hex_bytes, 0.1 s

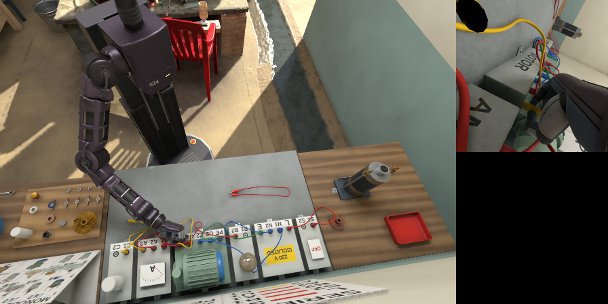R -154 956 69, 29 35 -89, 95 -2 30, 0, tips 12 30 89, 15 47 93, 5 38 54, -8 35 48, -18 35 44. Base. Camera 1026, 3 89 46, 100 -3 0

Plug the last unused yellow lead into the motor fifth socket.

7F8802800800800800CD47F77A58177ED8728128007F981B800800800800800814800800800
